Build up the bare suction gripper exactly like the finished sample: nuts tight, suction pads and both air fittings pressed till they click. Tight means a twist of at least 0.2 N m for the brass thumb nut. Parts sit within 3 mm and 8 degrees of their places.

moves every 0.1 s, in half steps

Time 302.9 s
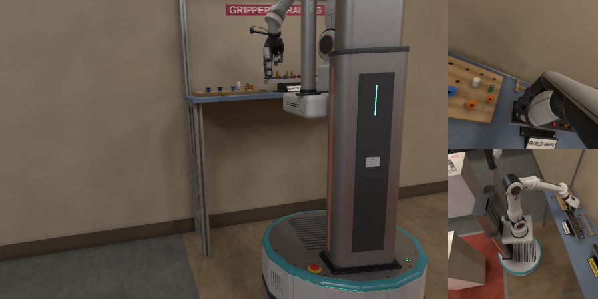C512 R558494696499600502510498600000t521557677i534571678m509571678r486558588l470556580e607383581

R503498499499538497500r500500498
R501498498499530497500
R500500500499514497500
hold
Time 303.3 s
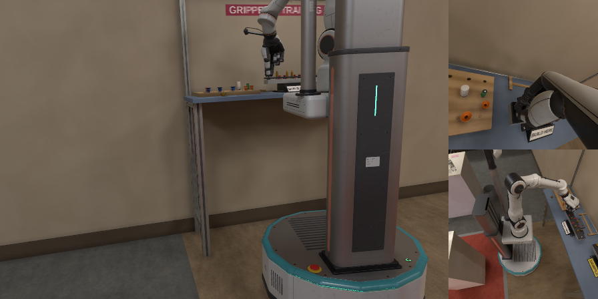C512 R558494696500600502530498595000t521557677i534571678m509571678r486558587l470557578e605384584

R503500499500500500500
hold
hold
hold
Rt500499500i500504501m500504500r500500501l501499501
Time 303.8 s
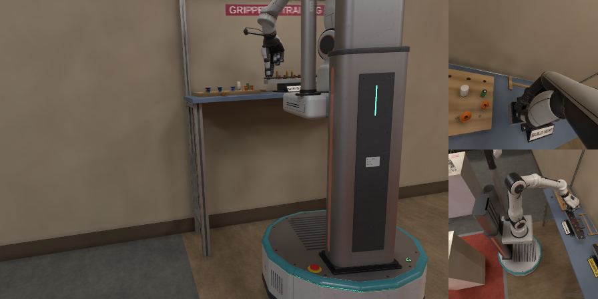C512 R558494696500600502530498595000t521557677i534571678m509571678r486558587l470557578e605384584

Rt500490500i500514501m500515501r500500503l500499502
Rt500484500i500514499m501521500r500499507l500500504
Rt500485500i499513499m500517500l500500504
Ri500512500r500500503
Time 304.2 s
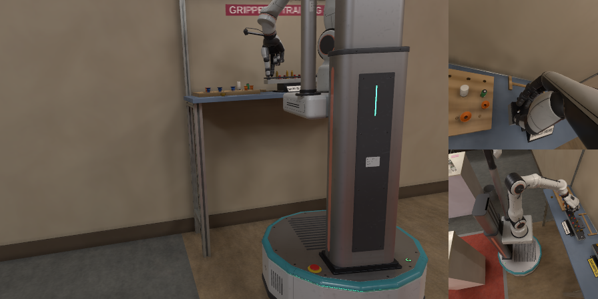C512 R558494696500600502530498595026t521542677i533586677m510592678r486557593l470557583e605384584

Rm499503500r500500501l500499502
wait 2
Rl501500501
hold
R501490498
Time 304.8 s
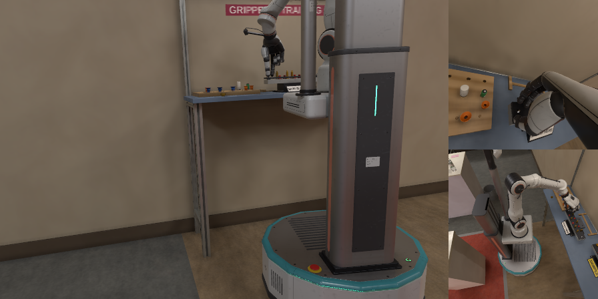C512 R558494696500600502530498595032t521540677i534593678m509593678r486557594l470556584e605384584

R501482498
R503474499
R502472501
R502480501
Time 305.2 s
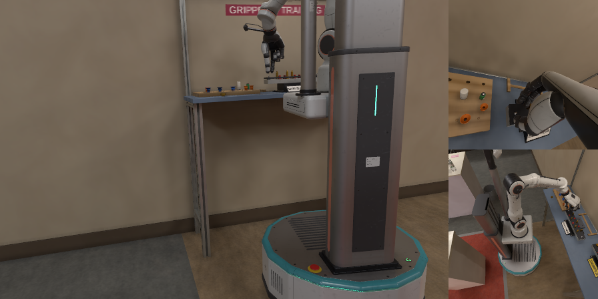C512 R558488696500600503530497595032t521540677i534593678m509593678r486557594l470556585e606383582

hold
hold
R501500498500494500500t500501500i500499500
R501498498500486500500m500499500
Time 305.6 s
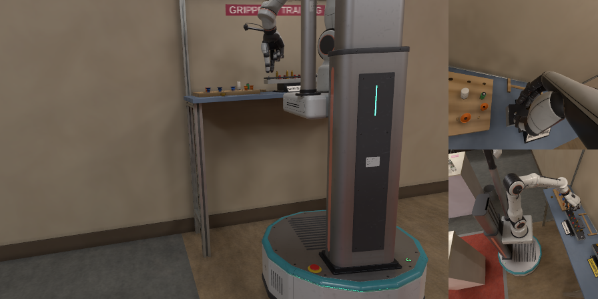C512 R558488696501600502527498596032t521540677i534593678m509593678r486557594l470556585e606383582

R503498499500474500500
R503500499500468500500
R503500499499470502500
R501498498499476502500
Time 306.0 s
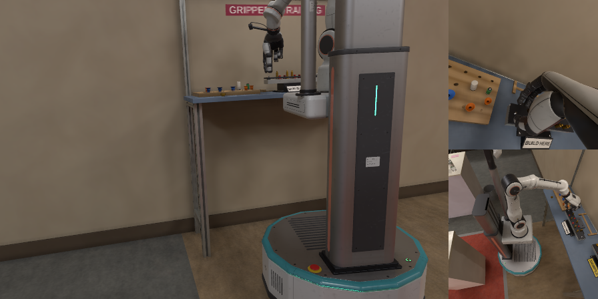C512 R558489696500600501505499600030t521541677i534592678m509592678r486557594l470556585e608383579

R503498499502480501500
R503498499502480501500
R503500499502478501500
R501500498499478502500
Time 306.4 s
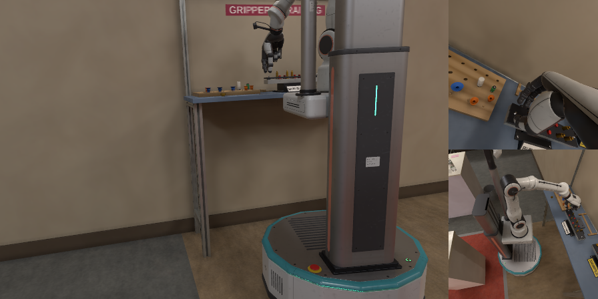C512 R558489696500600502489498599030t521541677i534592678m509592678r486557594l470556585e609383577

R503500499499480502500
R502498501502480501500
R503500499502480501500
R501498498499480502500
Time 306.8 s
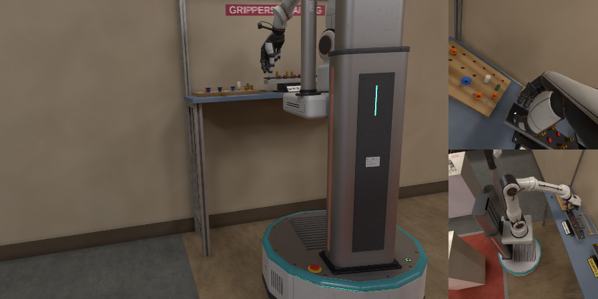C512 R558489696500600502474498597030t521541677i534592678m509592678r486557594l470556585e609383577

R503498499499480502500
R502498501500480500500
R503500499500480500500
R501500498499480502500
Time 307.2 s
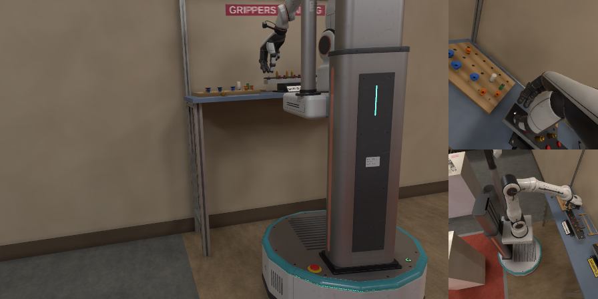C512 R558489696500600501459499591030t521541677i534592678m509592678r486557594l470556585e609383578

R501500498499480502500
R503500499500478500500
R503500499500478500500
R502500501501480503500
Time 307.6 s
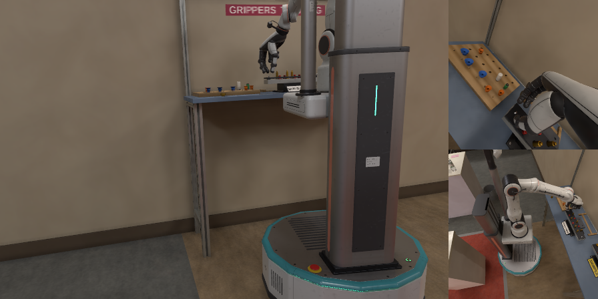C512 R558489696500600501445499584030t521541677i534592678m509592678r486557594l470556585e609383579

R500500500501480503500
R501500498500478500500
R504502497498472499500
R503504499497470501500
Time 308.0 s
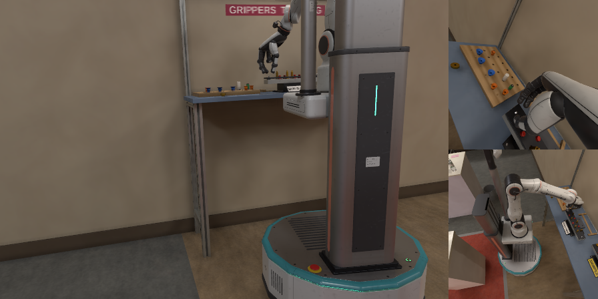C512 R558490696499600501430499572030t521541677i534592678m509592678r486557594l470556585e608383582

R502514501499478502500
R501526498
R501520498500498500500
hold
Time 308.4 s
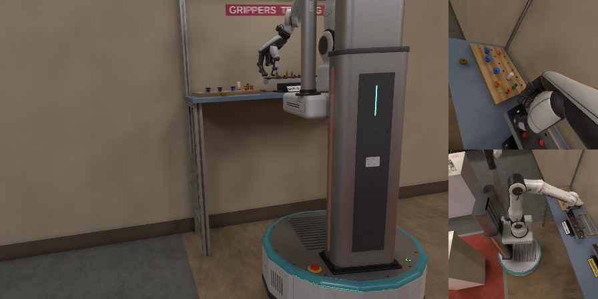C512 R558494696499600501425499566030t521541677i534592678m509592678r486557594l470556585e607384587

hold
hold
R504500497502500501500t500505500i500495500m500495500
R504502497
Ri500495500m500495500
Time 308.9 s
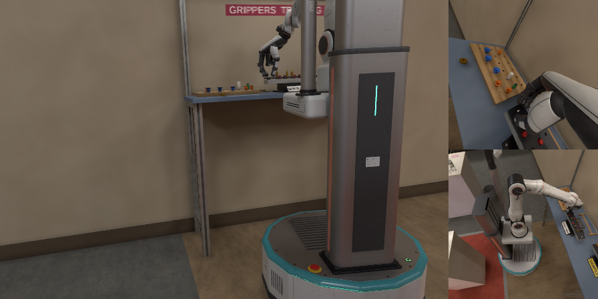C512 R558494696499600501425498566023t521544677i534589678m509589678r486557594l470556585e607384586

Rt500504500i500495500m500495500
Rt500504500i500495500m500495500
R501498498500502500500t500504500i500494500m500495500
R500498500500516500500t500504500i500494500m500495500
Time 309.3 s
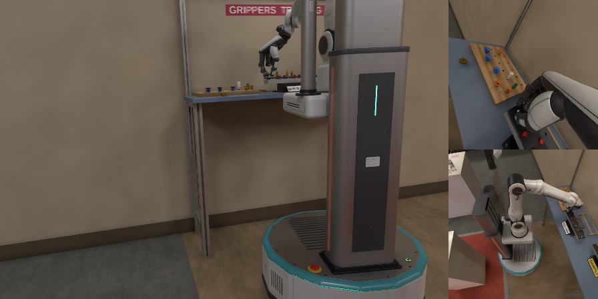C512 R558494696499600501426498567013t522549677i534583678m509583678r486557594l470556585e607384586

R502498501500530500500t500504500i500494500m500495500
R503500499500536500500t500504500i500494500m500495500
R502500496502536501500t500504500i500494500m500495500
R501498498502534501500t500504500m500495500
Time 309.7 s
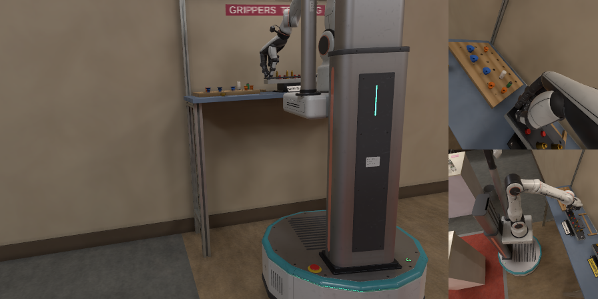C512 R558494696498600501444498583002t522553677i534575679m509577678r486557594l470556585e608383582

R501498498501532498500t500505500
R500498500501530498500t500505500
R500498500500528500500t500504499i499498499m500498499
R500498500500526500500t500505498i499495499m500497499r500500498l500500498
